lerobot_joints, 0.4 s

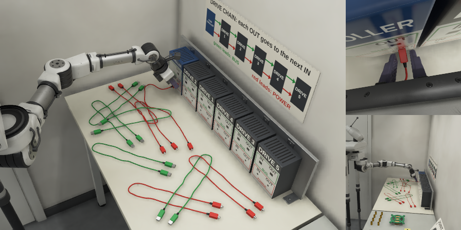R joints -63 90 95 64 -89 -56 -5, 905 339 55, 50 3 -86, 6 -100 0, 27. Torso joints 618. Base. Camera 337 -820 1053, 32 66 -68, 90 -43 1
{"j1.pos": -63.2, "j2.pos": 89.8, "j3.pos": 94.6, "j4.pos": 64.5, "j5.pos": -89.3, "j6.pos": -55.7, "j7.pos": -5.4, "grip.pos": 24, "t1.pos": 617.9, "forward.pos": 0.0, "left.pos": 0.0, "turn_left.pos": 0.0}

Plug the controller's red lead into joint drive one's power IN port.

{"j1.pos": -68.2, "j2.pos": 91.8, "j3.pos": 92.9, "j4.pos": 73.7, "j5.pos": -93.2, "j6.pos": -57.4, "j7.pos": 1.5, "grip.pos": 24, "t1.pos": 617.9, "forward.pos": 0.0, "left.pos": 0.0, "turn_left.pos": 0.0}
